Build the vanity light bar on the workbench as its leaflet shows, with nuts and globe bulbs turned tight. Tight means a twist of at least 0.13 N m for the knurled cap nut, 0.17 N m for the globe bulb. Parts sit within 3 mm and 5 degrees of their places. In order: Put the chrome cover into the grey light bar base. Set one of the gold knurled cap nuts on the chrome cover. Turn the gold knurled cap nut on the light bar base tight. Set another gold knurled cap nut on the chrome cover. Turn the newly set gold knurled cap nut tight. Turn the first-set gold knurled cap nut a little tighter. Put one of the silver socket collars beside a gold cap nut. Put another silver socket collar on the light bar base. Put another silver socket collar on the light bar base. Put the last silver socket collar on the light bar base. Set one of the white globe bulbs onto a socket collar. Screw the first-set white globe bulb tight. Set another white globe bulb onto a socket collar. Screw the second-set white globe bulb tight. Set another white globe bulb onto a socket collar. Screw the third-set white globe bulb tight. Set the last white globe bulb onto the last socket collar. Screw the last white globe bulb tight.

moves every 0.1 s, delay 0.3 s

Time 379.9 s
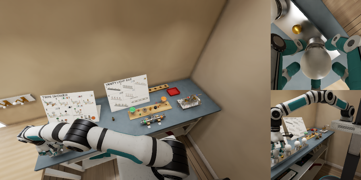C546 R361705302500600499405500470060t500462646i536488647m523531646r478530647l464488647e453601287

R502499499500447500500
R502498499500447501500
R502498499500447501500
R502498499500447500500
R502499500500447500500
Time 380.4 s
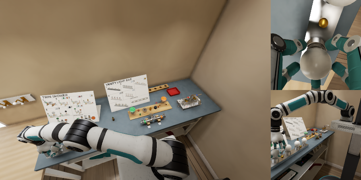C546 R361706302500600499474499404060t500462646i536488647m523531646r478530647l464488647e453601287

R501499500500447501500
R502499499500447501500
R502498499501451501500
R502498499501469500500
R502498499500489500500
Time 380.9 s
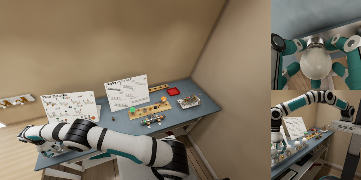C546 R361705302500600499567499426060t500462646i536488647m523531646r478530647l464488647e453601287

hold
R501499500
hold
hold
R502498499500501500500i498501500m499499500r501499500l502501500
